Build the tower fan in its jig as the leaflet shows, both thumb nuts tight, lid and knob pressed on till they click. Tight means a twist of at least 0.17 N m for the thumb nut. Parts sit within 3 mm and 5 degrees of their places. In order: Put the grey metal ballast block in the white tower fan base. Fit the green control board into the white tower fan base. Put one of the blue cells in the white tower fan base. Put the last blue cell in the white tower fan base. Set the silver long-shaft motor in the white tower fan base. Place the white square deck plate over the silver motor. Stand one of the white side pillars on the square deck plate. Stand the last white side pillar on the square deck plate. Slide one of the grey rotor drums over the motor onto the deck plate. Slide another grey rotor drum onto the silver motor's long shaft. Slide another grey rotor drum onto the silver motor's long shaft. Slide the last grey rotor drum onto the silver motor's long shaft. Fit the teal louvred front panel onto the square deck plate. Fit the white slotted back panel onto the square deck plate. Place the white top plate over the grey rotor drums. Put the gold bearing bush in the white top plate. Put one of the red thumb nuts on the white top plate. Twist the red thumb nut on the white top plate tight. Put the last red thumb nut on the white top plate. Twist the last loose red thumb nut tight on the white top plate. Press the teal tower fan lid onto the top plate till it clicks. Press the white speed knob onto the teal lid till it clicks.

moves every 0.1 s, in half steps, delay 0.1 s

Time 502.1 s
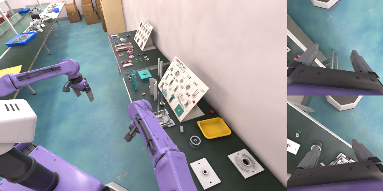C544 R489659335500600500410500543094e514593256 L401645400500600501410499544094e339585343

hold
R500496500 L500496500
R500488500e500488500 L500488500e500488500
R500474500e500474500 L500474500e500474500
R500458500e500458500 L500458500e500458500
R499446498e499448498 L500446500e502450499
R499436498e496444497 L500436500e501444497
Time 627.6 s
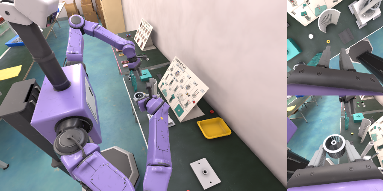C544 R485637385460547578589500546056e494613259 L482652453523597489456500410029e395565478

B532500500
B547500500
B555500500
B557500500
B550500501
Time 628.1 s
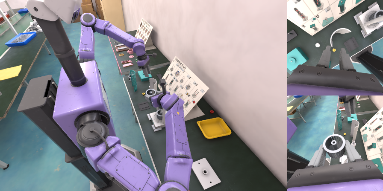C544 R507637392460547578589500546056e514613266 L504652461523597489456500410029e416565485

B537500501
B520500500
hold
hold
hold
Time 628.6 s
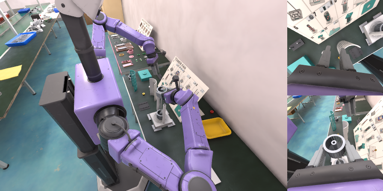C544 R515637395460547578589500546056e524613269 L513652464523597489456500410029e426565488

hold
hold
R504518500
R502534499
R502540499
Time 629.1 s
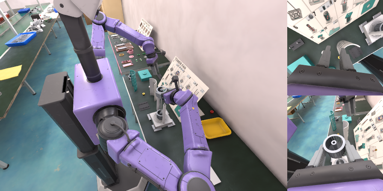C544 R516638395460547578589500546056e524613269 L513652464523597489456500410029e425565488

R503536501501500502500
R503526501
R503520501
R500510500
hold
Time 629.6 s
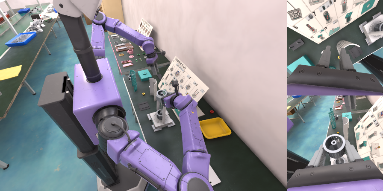C544 R516645395459547578589500546056e524616269 L513652464523597489456500410029e425565488

hold
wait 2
R500528500
R500556500
R499584498
R499594498
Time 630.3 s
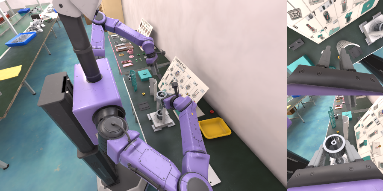C544 R516648395459547578589500546056e524617270 L513652464523597489456500410029e425565488

R499600498
R500602500
R500600500
R500592500
R499572498
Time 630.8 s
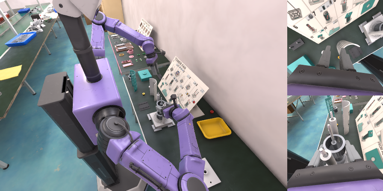C544 R516670395459546579589501546056e523626272 L513652464523597489456500410029e425565488

R499550498
R500526500
R500510500
hold
hold
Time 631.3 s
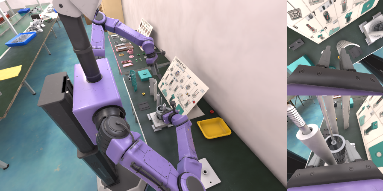C544 R516678395459547579589500546056e523629273 L513652464523597489456500410029e425564488

hold
R500502500499500498514 L493506526501504502540
R503502496499500498512 L485514558502510504540
R510494481 L477522594504516507540
R522484464500500500500 L470528615505520509514
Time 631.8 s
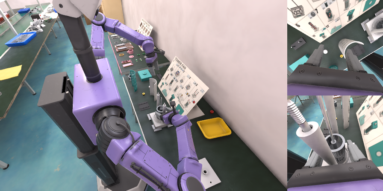C544 R516679394459547578589500546068e522629272 L511653471521597489452500412073e423567490

R530476446 L467530626507522510500
R534474437 L463530628507522510500e486522512
R535474434 L461532627507524510500e491518509
R534474432 L452536623507524510500
R536482427501510502500 L434544611507524510500e487510505
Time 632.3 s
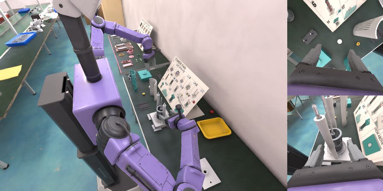C544 R523674382460547579589500546068e517624263 L503660497513599490439500421078e420573493

R539488420500520500500 L416550594509524509500e495478487
R538500414500532500500 L399556569509522509500e510442468
R539508411500540500500 L388556553511522508500e521428457
R538514410500546500500 L381558540511520508500e521440462
R539518411501548502500 L380560538511520508500e513460473
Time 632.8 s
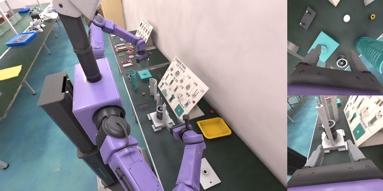C544 R530673366475547585596500528068e507618253 L486670511506600493427500431078e420567489

R537518412500548500500 L379562537509520509500e507478483
R538516414500546500500 L383560535508520507500e511486490
R537516412500546500500 L400550530506518506500e515492494
R538516414500544500500 L421538521506514506500e516494496
R533514426500538500500 L453522514e512498498
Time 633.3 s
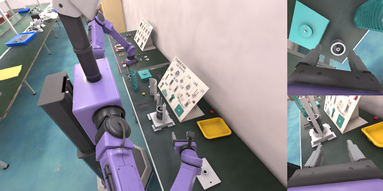C544 R539677346508546588600500491068e489606243 L461683519501600499418500443078e422561486

R525512444500528500500 L476512506
R514506467500518500500
hold
hold
hold
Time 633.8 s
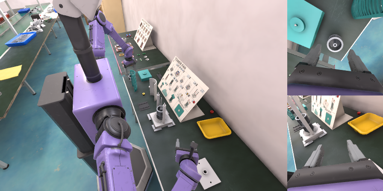C544 R543678339520546586598500478068e484604242 L458684519500600500417500444078e423561485

L500520500e515508508
L502540499e531518515
L500558500e537530523
R500500500 L502562499502500499500
L500554500
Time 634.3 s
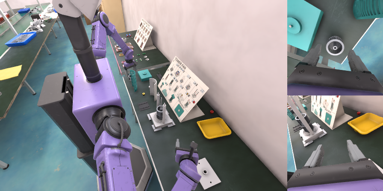C544 R543678339520547586598500478068e485604242 L458692520499600500417499444078e428565489

L500540500
L500522500
L500510500
hold
hold
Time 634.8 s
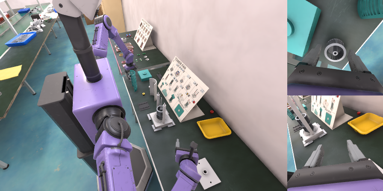C544 R543678339520547586598500478068e484604242 L458698519500600500417500444078e430569491

hold
L500500500500500500460
L500500500500500500460
L500500500500500500460
L500500500500500500490
L500500500500500500490
L500500500500500500490
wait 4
L514474493
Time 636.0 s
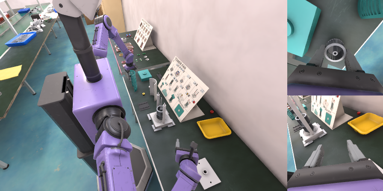C544 R543678339519546586598500478068e484604242 L458698519500600500417500444057e430569491

L529448482
L555424467500498500500
L573418450e529442453
L587418443
L594420442498498501500
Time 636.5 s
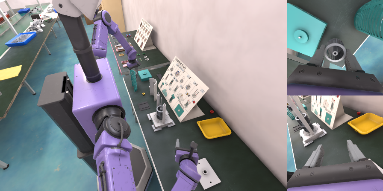C544 R542678339520546586598500478068e485604242 L469684513500600501418500443057e434559483

L595420441
L595420441498496501500
L594420442e528462449
L594420442499496498500e528466449
L595420441
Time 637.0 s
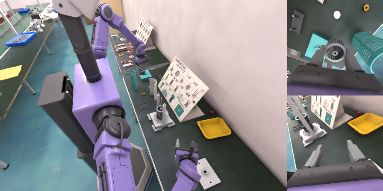C544 R543678339520547586598500478068e485604242 L486669502499600501419500442057e439552475

L595418441
L594420442500498500500
L594420442
L593420440498496501500e524492474
L594420439
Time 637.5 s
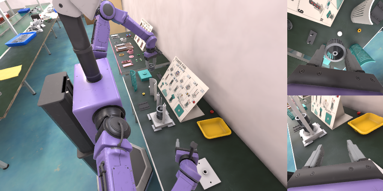C544 R543678339520547586598500478068e484604242 L508651488499600501420500440057e445546464

L591420436e523500483
L586424432499498498500e525500482
L570436413499496498500e520496478
L548452393e509492479
L521472376500496500500e497490486
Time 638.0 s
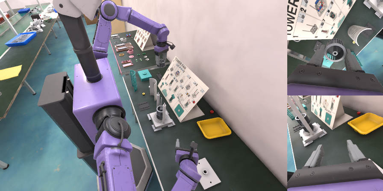C544 R543678339519547586598500478068e484604242 L525636472500600500422500438057e450545459

L498486368e489492492
L484496366500496500500e486494499
L479500366e491498500
L479502366497496499500e500500500
L480502364e509502500
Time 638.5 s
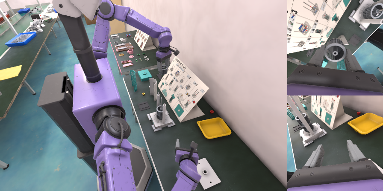C544 R543678339519546586598500478068e484604242 L523634444500600501423501436057e448544458

L480502364498496501500e515500490
L478502364e525504487
L478502364498496501500e529500473
L478502364e532502472
L478502364497496499500e538504464
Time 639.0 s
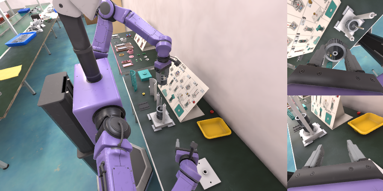C544 R543678339519547586598500478068e485603242 L519635416500600501425500434057e453544454

L480504368
L484518393
L489530424498498501500
L494530458
hold
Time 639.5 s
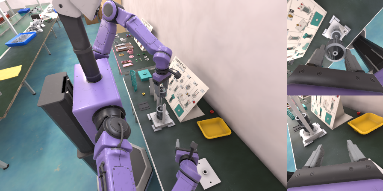C544 R543678338520546586598500478068e484604242 L516638395500600501426500433057e461545445

hold
hold
hold
hold
L499510503
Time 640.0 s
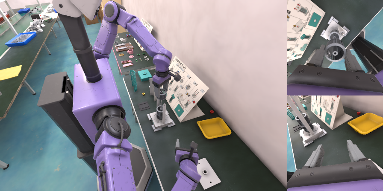C544 R543678339520546586598500478068e484604242 L516639395500600500426500433057e461545445

L499518503
L499522503
L500518500
L500512500
hold
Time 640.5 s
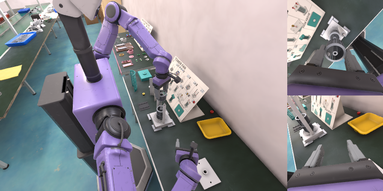C544 R543678339519546586598500478068e484604242 L516642395500600500426500433057e463546445

hold
hold
L498526501
L500552500e523510488
L498580501e535518481
L501590502
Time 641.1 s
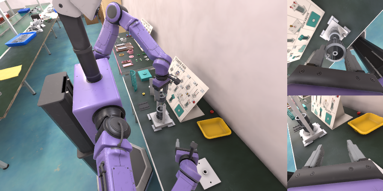C544 R542678339520546586598500478068e484603242 L515648395500600500426500433057e466548443

L500592500
L500584500
L500564500
L498544501
L500524500
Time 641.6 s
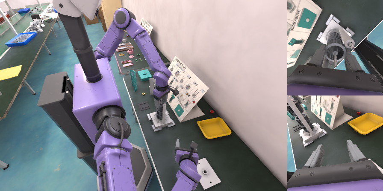C544 R543678339520547586598500478068e484604242 L516665395499600500426500433057e474553440

hold
hold
hold
L500500500500500500517
hold
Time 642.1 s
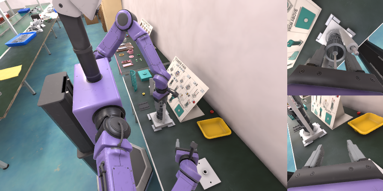C544 R543678339520546586598500478068e485604242 L516667395500600500426500433065e475554439

hold
hold
L498486501
L500464500e479484507
L500438500e466474513
L500424500e460472514
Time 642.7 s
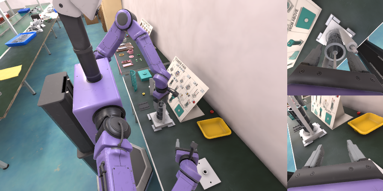C544 R543678339519546586598500478068e484604242 L516665395500600500426500433074e474553440

L498418501e458472520
L496416502e458474520
L483422516497496499500e445470533
L457434543495490496500e422470557
L432452572491484491500e403482599
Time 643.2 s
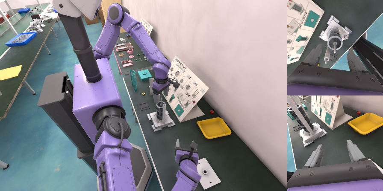C544 R543678339519546586598500478068e485604242 L515647396501600500427500432074e461545447

L419464595490478489500e388506636
L429474610491472487500e387536655
R499500503 L452482623492466484500e387564655
L483490631495462482500e397586643
L511496637497458481500e410602625
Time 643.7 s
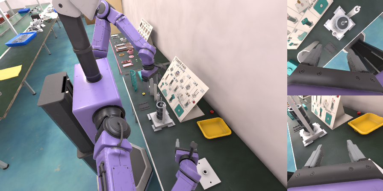C544 R542678339519546586598500478068e484604242 L501640417511599493440501420074e437553476

L528500639499456480500e423614606
L536500641499456480500e430622591
L540502644499456480500e436628577
L540502644499456480500e441630560
L541502646501454481500e451624544
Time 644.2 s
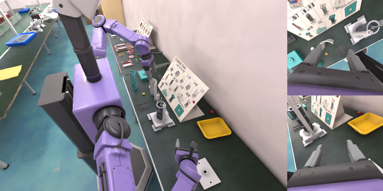C544 R542678339519546586598500478068e485603242 L507639446527596496467505406074e422578496

L541500646501454481500
L539500647501454481500
L539500647500454479500
L539500647500454479500
L539500647500454479500
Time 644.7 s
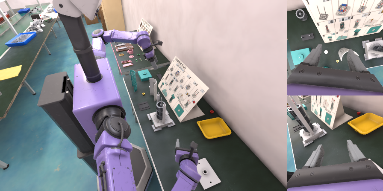C544 R543678339519546586598500478068e484604242 L515639475540591506500506400074e414596500

L539500647500454479500
L537500648500454478500
L540510644500456478500
L545526637502458474500
L554552616506464472500e522498504
